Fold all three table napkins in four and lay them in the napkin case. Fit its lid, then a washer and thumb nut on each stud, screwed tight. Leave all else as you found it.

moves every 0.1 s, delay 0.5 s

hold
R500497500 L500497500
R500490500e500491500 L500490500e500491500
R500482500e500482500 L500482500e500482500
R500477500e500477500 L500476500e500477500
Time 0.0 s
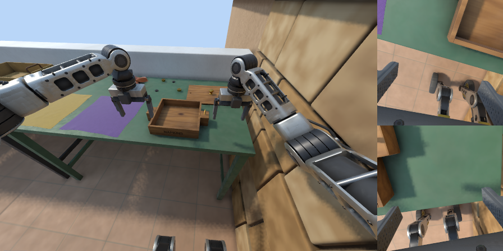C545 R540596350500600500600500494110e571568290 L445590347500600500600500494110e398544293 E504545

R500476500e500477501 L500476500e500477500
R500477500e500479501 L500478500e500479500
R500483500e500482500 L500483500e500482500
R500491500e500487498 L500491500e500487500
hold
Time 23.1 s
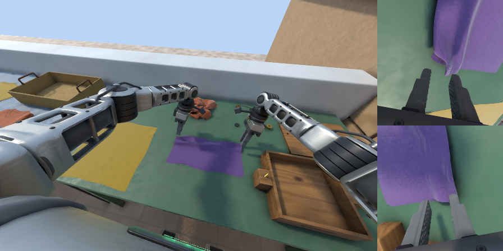C549 R561631331476593471520534592026e581566277 L485631349476593471480466408026e451558314 E514548

R465498478506532495500 L526499494500531491500
R464499478507536495500 L527500493500533490500
R464499478507536494500 L526500493500534489500
R465499478506536494500 L527500494501535489500e502497501
R466499478506536495500 L527501494501535490500e504496500
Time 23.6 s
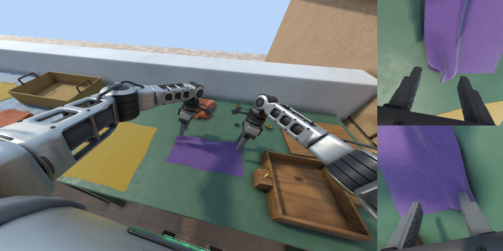C549 R551628325474595480541529587050e591572267 L493628346476594476459468415050e454556314 E514548

R466499477507536495500 L527500493500534490500
R467499478507536495500 L527500493500534490500
R470499479506534495500 L525500494500531490500
R474499481505530495500 L522500494500527491500
R482499487504522496500 L515500496500520494500
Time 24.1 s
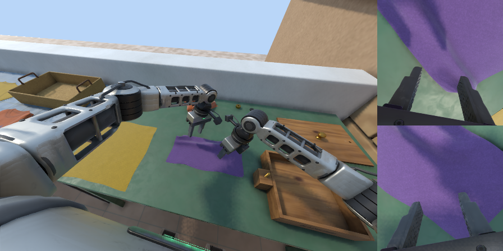C549 R532628313482598509589512545050e592581257 L508628343484598491411481458050e456555314 E514548

R489500492503513498500 L509500497500512496500
R495500496501506499500 L505500499500505498500
hold
hold
L499500500500500500500
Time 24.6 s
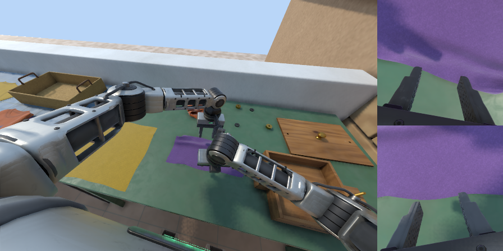C549 R516627302502597526599501486050e577591256 L521628339497600496401498514050e458557313 E514548

hold
R500501501 L500501500
R500506503502500500500 L500506503500501500500
R500512507504501499500 L500512505500502500500
R501520511505502499500 L500519508500504500500
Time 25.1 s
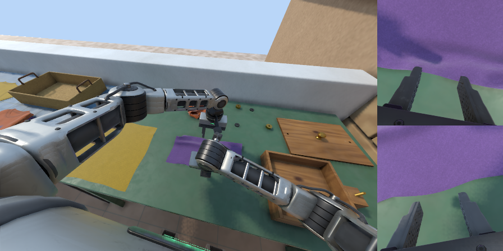C549 R514627300506596527598500478050e574592256 L523628339499600496402500522050e458557313 E514548

R500525513506503499500 L500524510500505500500
R500522509505502499500 L500522507
R500515504503501499500 L500515503501501500500
R500510501 L500509501
R500506501 L500506501
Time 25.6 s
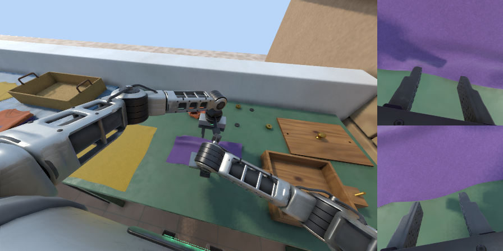C549 R514632303507595532597500477050e574593255 L523633341499600496403500525050e461559312 E514548

L500503501
hold
hold
hold
R500503500500500500493 L500501500500500500493
